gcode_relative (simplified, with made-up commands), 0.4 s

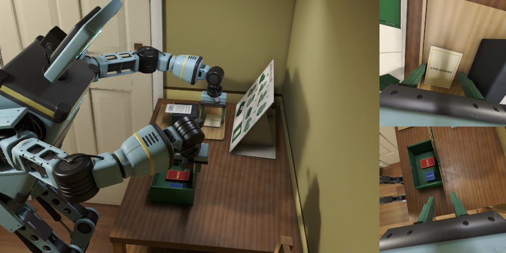R 593 -187 231, 0 45 -89, 100 0 0, 39. L 623 458 36, -1 0 -100, -100 2 1, 82. Base. Camera 700 -1239 1041, -9 84 -53, 99 12 2

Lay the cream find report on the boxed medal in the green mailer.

T2 G91 G1 X-0.8 Y0.3 Z-5.8
